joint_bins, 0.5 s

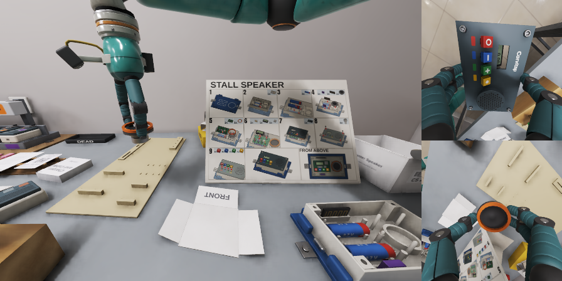R joints 91 57 -70 99 -85 91 -109, 471 -162 174, 0 1 -100, 98 -17 0, 49, tips 0 -33 145, 12 33 146, -12 33 146. L joints 90 86 -84 132 -86 76 55, 335 269 134, 0 1 -100, 99 -17 0, 97, tips 0 58 145, 12 -56 147, -12 -56 147. Torso joints 481. Base. Head -46 22. Camera 173 -66 254, 64 -67 -37, -72 -69 0

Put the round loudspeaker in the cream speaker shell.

128 128 128 128 128 128 128 70 128 128 128 128 128 128 128 128 128 128 128 128 128 128 128 128 166 128 128 128 128 128 128 128 128 128 128 121 122 122 128 128
